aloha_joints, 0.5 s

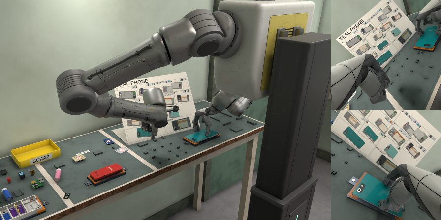R joints 33 47 -99 123 -11 -85 113, 400 -153 39, 1 0 -100, 99 -12 2, 48, tips 13 19 134, 26 82 136, 7 83 135, -11 44 71. L joints 40 58 -98 130 -7 -60 86, 411 145 98, 0 0 -100, -89 45 0, 0, tips 23 -48 87, 19 -52 135, 6 -47 80, -11 -43 72. Torso joints 899. Base. Camera -518 901 697, 69 -62 -37, -66 -75 2
[0.698, 1.016, -1.716, 2.273, -0.127, -1.040, 1.505, 0.00, 0.023, -0.048, 0.087, 0.019, -0.052, 0.135, 0.006, -0.047, 0.080, -0.011, -0.043, 0.072, 0.569, 0.816, -1.722, 2.140, -0.194, -1.477, 1.969, 0.46, 0.013, 0.019, 0.134, 0.026, 0.082, 0.136, 0.007, 0.083, 0.135, -0.011, 0.044, 0.071, 0.899, 0.000, 0.000, 0.000]

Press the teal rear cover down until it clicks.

[0.697, 1.016, -1.716, 2.273, -0.128, -1.040, 1.506, 0.00, 0.023, -0.048, 0.087, 0.018, -0.052, 0.135, 0.006, -0.047, 0.080, -0.011, -0.044, 0.072, 0.633, 0.853, -1.723, 2.130, -0.094, -1.361, 1.913, 0.46, 0.013, 0.019, 0.134, 0.026, 0.083, 0.136, 0.007, 0.083, 0.135, -0.011, 0.044, 0.071, 0.899, 0.000, 0.000, 0.000]
